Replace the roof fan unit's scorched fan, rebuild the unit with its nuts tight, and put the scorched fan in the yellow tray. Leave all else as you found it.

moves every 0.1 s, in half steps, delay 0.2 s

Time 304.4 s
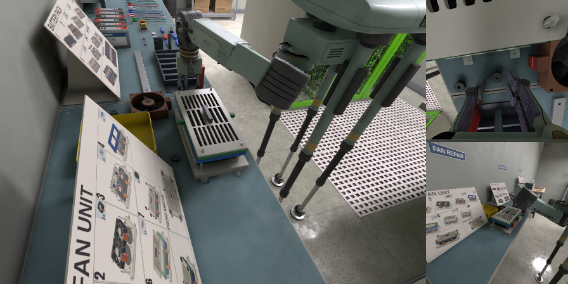C544 R488617432500600500402500482042e546561363

R500512500
R500510500
R500510500
R500510500
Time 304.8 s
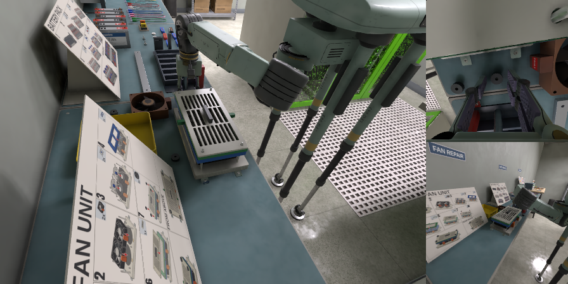C544 R488620432500600500402500482042e546562363

R500508500
hold
hold
R500500500500500500473
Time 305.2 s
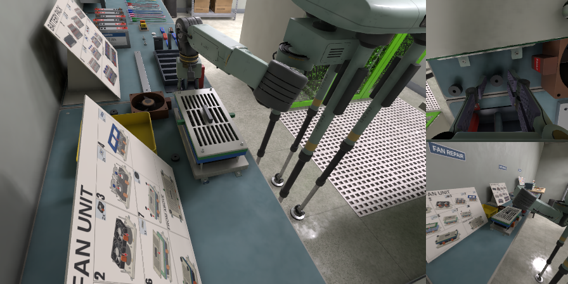C544 R488621432500600500402500482042e545562363

hold
hold
hold
hold
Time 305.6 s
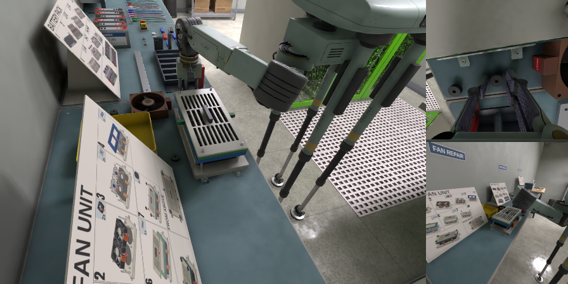C544 R488621432500600500402500482028e545562363

hold
hold
hold
hold
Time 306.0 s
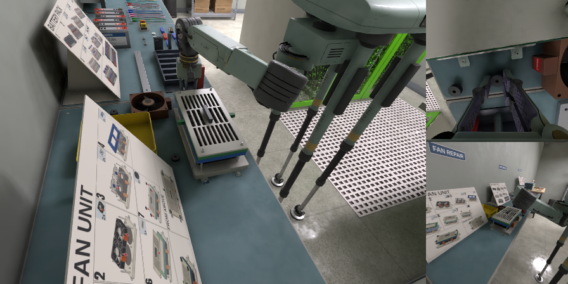C544 R488621432500600500402500482023e545562363

R500482500500496500500
R499454498500490500500
R497422492500482500500e515468508
R495396485500472500500e521458512
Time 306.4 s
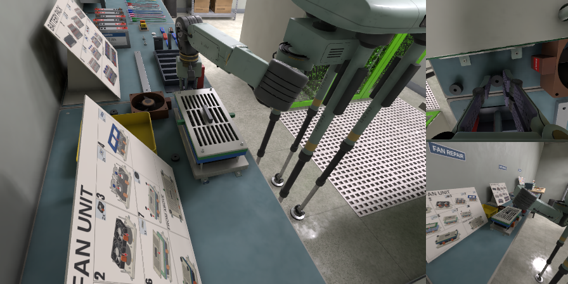C544 R488617432500600500402500479023e546560363

R491394465500468500500
R486402446500468500500
R481426430500470500500
R479456425500472500500
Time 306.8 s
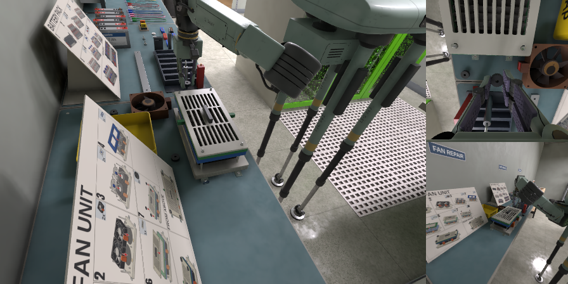C544 R486597426500600500409500460023e552552365

R482488432499478498500
R486512452500484500500
R491522472498488501500
R496520487
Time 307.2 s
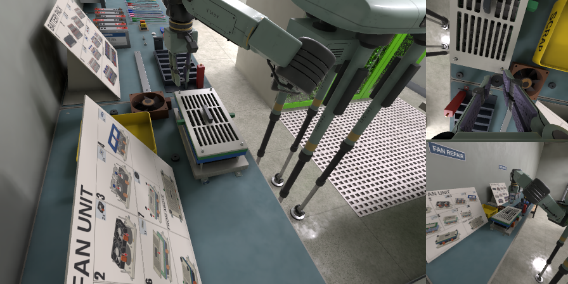C544 R483592413500600501416501446023e557551364

R499512498
R500506500
R500502500
hold
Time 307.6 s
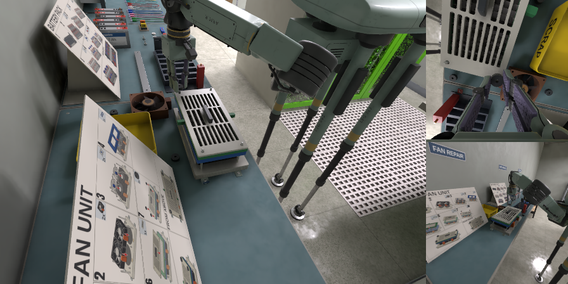C544 R482595411500600500418500443023e557551364

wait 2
R500504500
R500508500
R500512500e496510495
R500510500
R499506503
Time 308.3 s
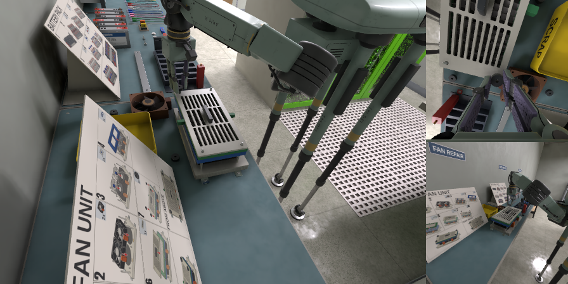C544 R482596411500600500418500443023e557552363

R499504503
hold
hold
R498500501500550500500
